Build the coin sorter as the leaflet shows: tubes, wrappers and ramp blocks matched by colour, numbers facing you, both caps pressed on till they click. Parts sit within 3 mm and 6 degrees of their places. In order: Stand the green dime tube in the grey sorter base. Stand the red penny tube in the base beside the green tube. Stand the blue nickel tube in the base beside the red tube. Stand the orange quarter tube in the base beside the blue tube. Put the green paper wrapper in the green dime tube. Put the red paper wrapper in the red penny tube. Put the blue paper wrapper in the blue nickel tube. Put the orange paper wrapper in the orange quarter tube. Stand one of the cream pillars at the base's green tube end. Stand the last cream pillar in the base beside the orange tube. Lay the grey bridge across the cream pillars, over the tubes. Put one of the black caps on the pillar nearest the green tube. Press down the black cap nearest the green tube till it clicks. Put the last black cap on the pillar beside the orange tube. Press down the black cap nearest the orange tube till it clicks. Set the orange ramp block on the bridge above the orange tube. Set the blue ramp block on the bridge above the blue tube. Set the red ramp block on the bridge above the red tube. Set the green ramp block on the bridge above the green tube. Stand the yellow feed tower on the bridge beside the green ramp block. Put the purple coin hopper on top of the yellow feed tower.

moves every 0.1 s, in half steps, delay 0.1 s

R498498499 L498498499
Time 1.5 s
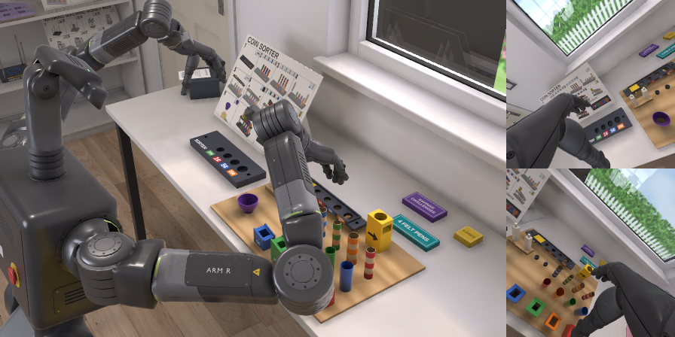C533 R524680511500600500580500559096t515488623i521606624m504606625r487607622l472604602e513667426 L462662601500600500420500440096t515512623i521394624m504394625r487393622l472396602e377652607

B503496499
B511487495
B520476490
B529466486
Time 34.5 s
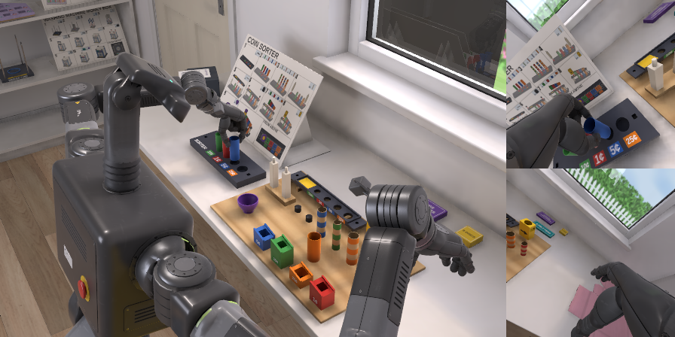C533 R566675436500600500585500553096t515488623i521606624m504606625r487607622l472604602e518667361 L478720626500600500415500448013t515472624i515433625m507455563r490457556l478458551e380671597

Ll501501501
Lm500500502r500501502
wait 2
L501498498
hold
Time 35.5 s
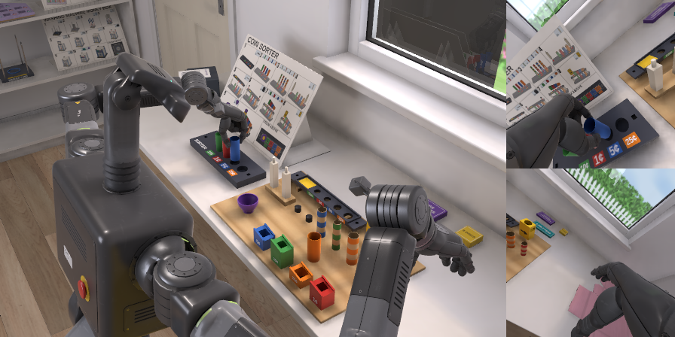C533 R566675436500600500585500553096t515488623i521606624m504606625r487607622l472604602e518667361 L478720626500600500415500448013t515472624i515432625m507455565r490458558l479459552e380671597

L496514499
L498512499
L499510498
L499510498
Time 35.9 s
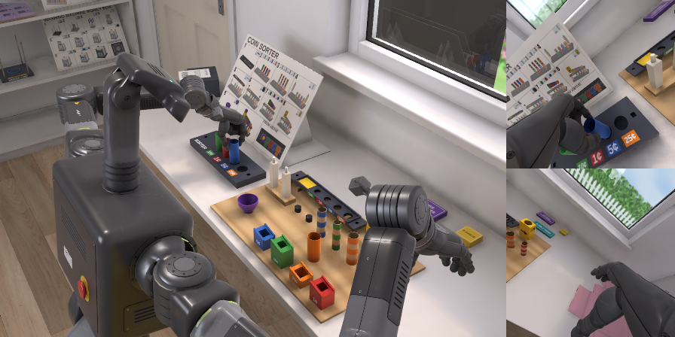C533 R566675436500600500585500553096t515488623i521606624m504606625r487607622l472604602e518667361 L478723626501600500415501448013t515472624i515432625m507455565r490458558l479459552e380672597

hold
hold
hold
L500508500t500497499i500503499
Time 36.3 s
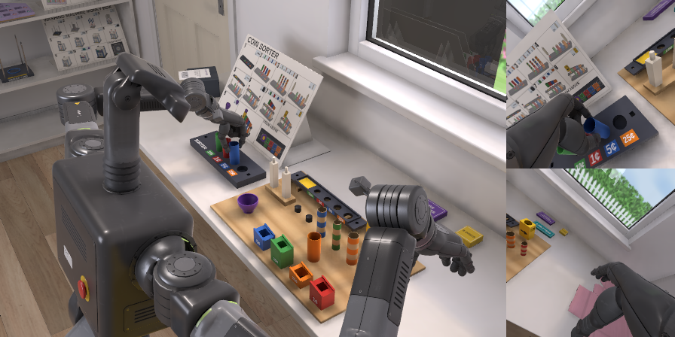C533 R566675436500600500585500553096t515488623i521606624m504606625r487607622l472604602e518667361 L478724626501600500415501448013t515472624i515432625m507455565r490458558l479459552e380672597

L500516500t501500500i500501500
L500514500t500501500i500499500
Lt500502500i500498500
L498498499i500498500
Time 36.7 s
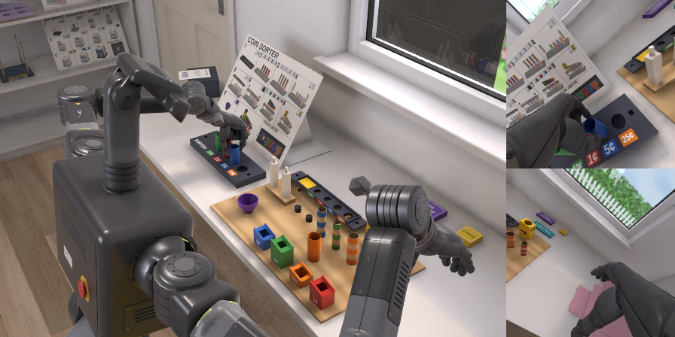C533 R566675436500600500585500553096t515488623i521606624m504606625r487607622l472604602e518667361 L478727626501600500415501448016t515474624i515431625m507455565r490458558l479459552e380672597

L498494499t500503500i500497500
L498476499t500509500i500492500m500501503r500501502l500501502
L501456498t500511500i500491500m500501505r500501505l501502503
L507430488m500500506l500501505e501482502
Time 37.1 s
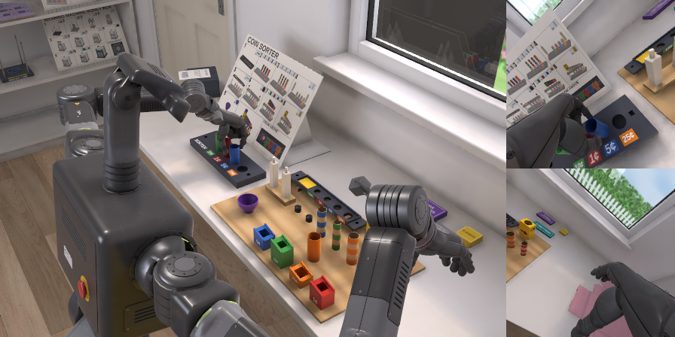C533 R566675436500600500585500553096t515488623i521606624m504606625r487607622l472604602e518667361 L478722626501600500415501448026t515482624i515423625m507456568r490459560l479460554e379672597

L515412471m500500506r500500504
L528414443l500501502
L538438419r500500502l500500502
L547462406
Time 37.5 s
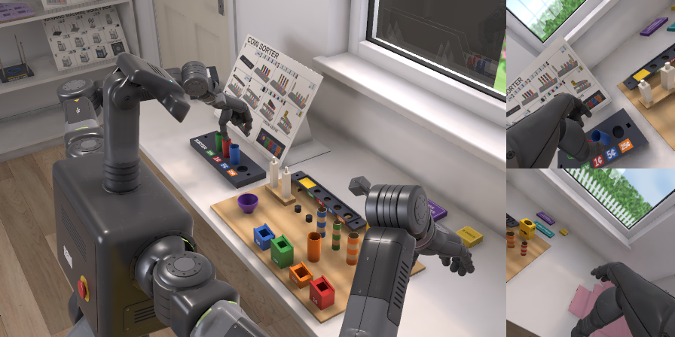C533 R566675436500600500585500553096t515488623i521606624m504606625r487607622l472604602e518667361 L483707615501600501415501448032t515486624i515421625m507456574r490459564l478461558e383669598

L549482399m500500501r500501502
L551492397l501500501
L550498395e574496513
L550500395e581490509
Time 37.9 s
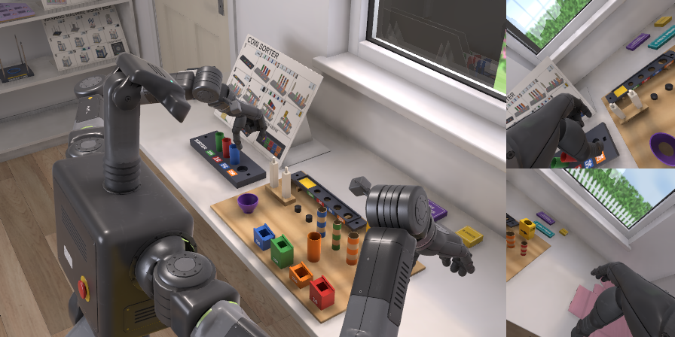C533 R566675436500600500585500553096t515488623i521606624m504606625r487607622l472604602e518667361 L493704594501600501415501447032t515486624i515421625m506456574r490460566l479461559e396668601

L551502397e588490505
L550500395498500501500
L548504396
L551500397
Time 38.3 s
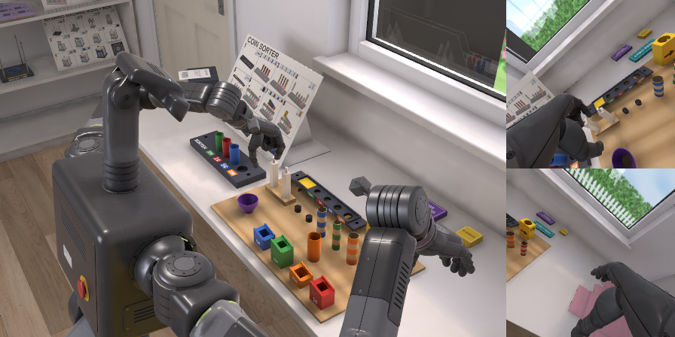C533 R566675436500600500585500553096t515488623i521606624m504606625r487607622l472604602e518666361 L504705572501600500415501447032t515486624i515421625m506456574r490460566l479461559e416667601

L549500398e609492481
L549500398e614488469
L550500395e614490461
L549502398e609494452
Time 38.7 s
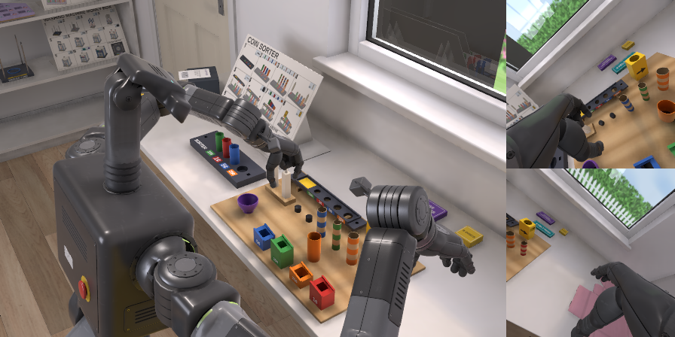C533 R566675436500600500585500553096t515488623i521606624m504606625r487607622l472604602e518667361 L515706550500600500415500447032t515486624i515421625m506456574r490460566l479461559e439665595

L547506398e605496444
L547516400e599504438
L544526409500500500500e586510437
L532538429
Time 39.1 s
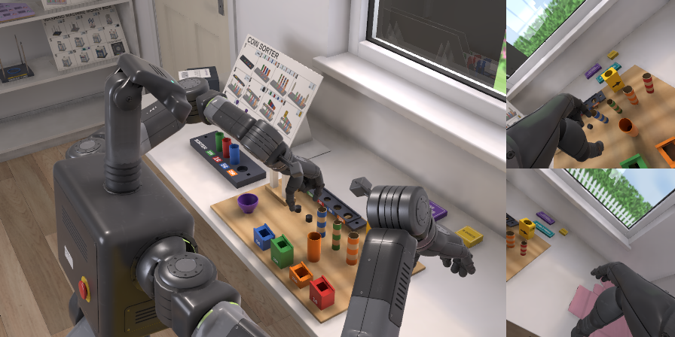C533 R566675436500600500585500553096t515488623i521606624m504606625r487607622l472604602e518667361 L526710527500600500415500447032t515486624i515421625m506456574r490460566l479461559e460665582

L521546449
L512540474
L504528491
L498514499
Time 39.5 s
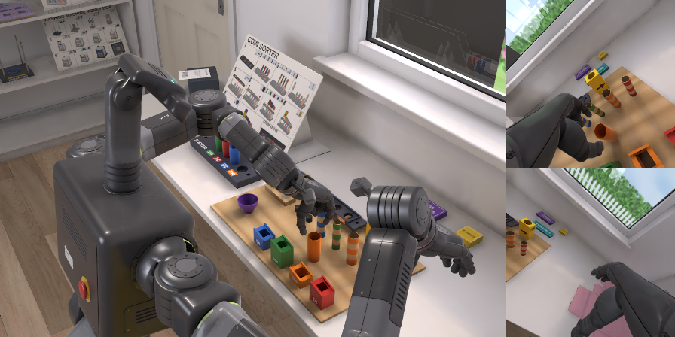C533 R566675436500600500585500553096t515488623i521606624m504606625r487607622l472604602e518667361 L529717522500600500415500447032t515486624i515421625m506456574r490460566l479461559e466670577

hold
hold
hold
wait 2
L497498503
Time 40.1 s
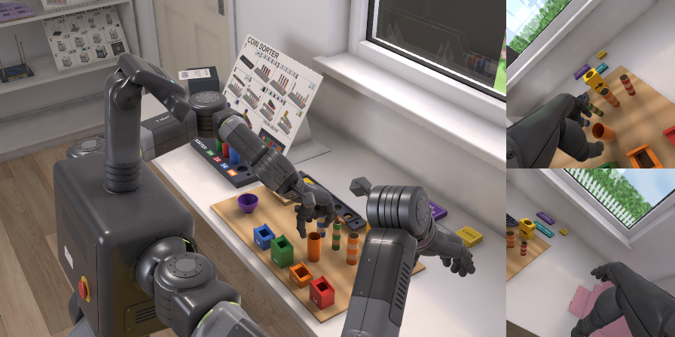C533 R566675436500600500585500553096t515488623i521606624m504606625r487607622l472604602e518667361 L528718522500600500415500447032t515486624i515421625m506456574r490460566l479461559e466671577

hold
hold
hold
L498508501t500495500i500505500
L498518501
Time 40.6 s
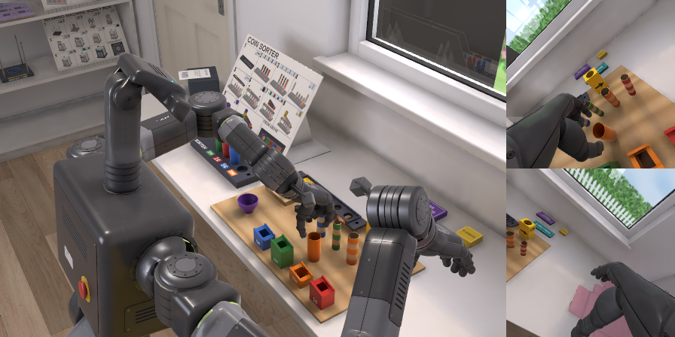C533 R566675436500600500585500553096t515488623i521606624m504606625r487607622l472604602e518667361 L528719522500600500415500447031t515485624i515422625m506456574r490460566l479461559e465671577

L498528501t500495500i500505500
L498532501t500496500i500504500
L496530501t500496500i500504500
L496520501t500496500i500504500
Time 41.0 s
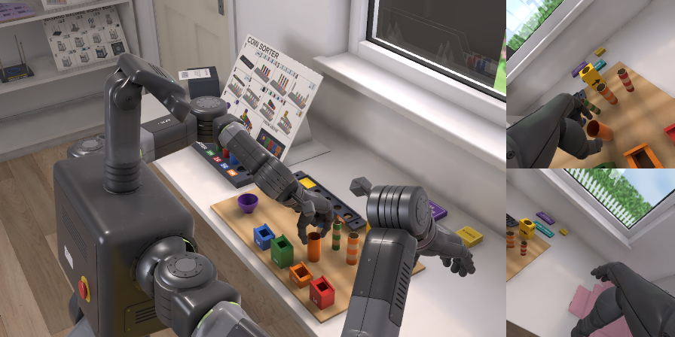C533 R566675436500600500585500553096t515488623i521606624m504606625r487607622l472604602e518667361 L528726522500600500415500447021t515479624i515428625m507456574r490460566l479461559e465675577

L498510501t500496500i500504500e502500499
Lt500496500i500504500
Lt500496500i500504500
L498494501t500499500i500501500
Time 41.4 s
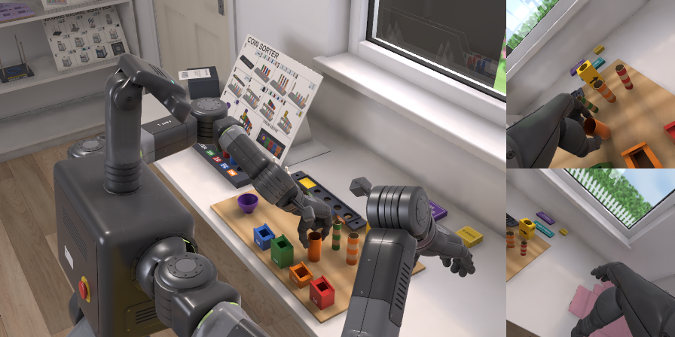C533 R566675436500600500585500553096t515488623i521606624m504606625r487607622l472604602e518667361 L528727522500600500415500447017t515476625i515431625m507456574r490460566l479461559e465675577

L495478505t500494499i501505499m500500499r500500499
L491460513t501489497i502511497m500500497r500500497l500500498
L481446536t501486496i502514496
L469440560m500500497r500500497l501500497
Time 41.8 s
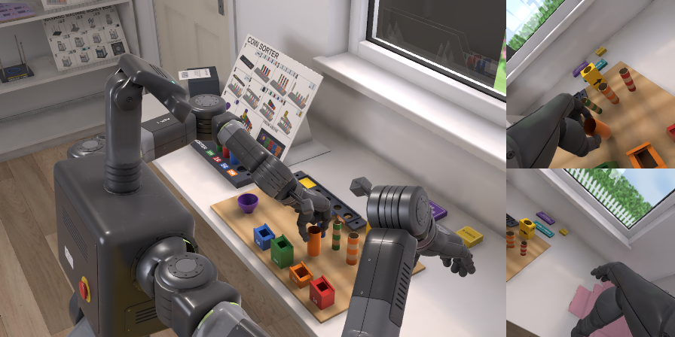C533 R566675436500600500585500553096t515488623i521606624m504606625r487607622l472604602e518667361 L527720525500600500415500447015t515474624i516432625m507456572r491460564l479461558e463672580

L459448584t501486497i501514497m500500497r500500497e428470557
L454462596m500500497l501499498e411476562
L451472601m500500497r500500497l500500498e402486558
L449480601t500491498i501509498m500500497l500500498e398494551
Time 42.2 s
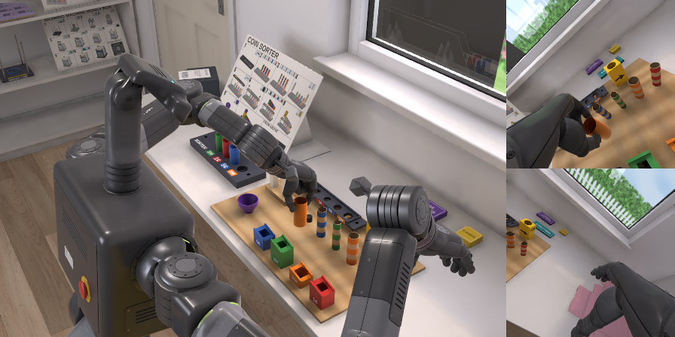C533 R566675436500600500585500553096t515488623i521606624m504606625r487607622l472604602e518667361 L517711547500600500415500447015t515474624i515432625m507456568r491460560l479461555e445667592

L449484601t500495499i501506499m500500497r499500497l500500498e396496543
L449484603m500500497r499499498e394498535
L449482603m500499498l500499499e391500528
L449484601r500498500e395500518
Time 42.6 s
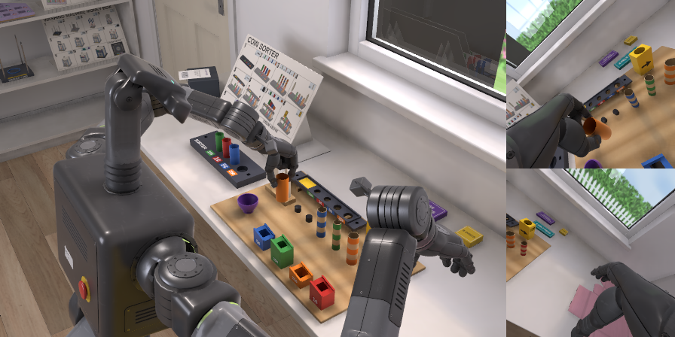C533 R566675436500600500585500553096t515488623i521606624m504606625r487607622l472604602e518667361 L508709565500600500415500447016t515475624i515432626m507456565r490460558l479460553e423667600

L449486601t501493498i501507498r500498500l500499500e399500511
L449484603t501492498i501508498r500498499l500499499e404498504
L449484603
L449486603t500490498i501509498m500500499r500499498
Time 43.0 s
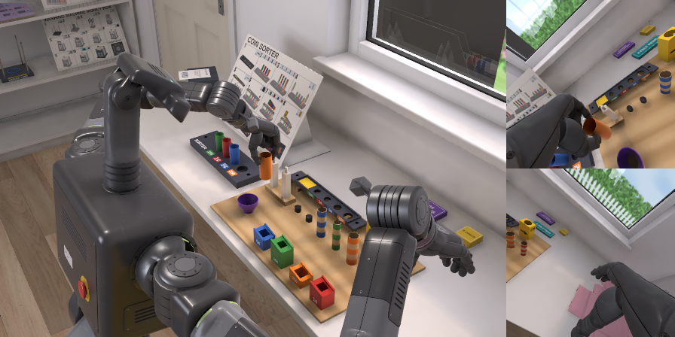C533 R566675436500600500585500553096t515488623i521606624m504606625r487607622l472604602e517666361 L497706589500600500415500447016t515475624i515432625m507455564r490457557l478459552e403667601

L447494604t501488497i502511497
L449498603t501487497i502512497
L452518596t501486497i502514497m500500499l500500499
L457538586
